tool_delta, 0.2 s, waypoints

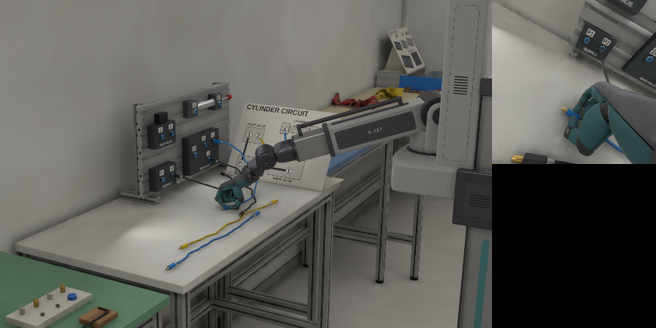R -60 814 2329, -13 97 -19, -85 -1 53, 0, tips 18 37 103, 19 57 103, 7 32 77, -8 29 69, -16 30 60. Base. Camera 809, 0 27 96, 100 0 0

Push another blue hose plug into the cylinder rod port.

R499499493500500500501t501511493i503487492m500499496r500499496l501501499 B500500500
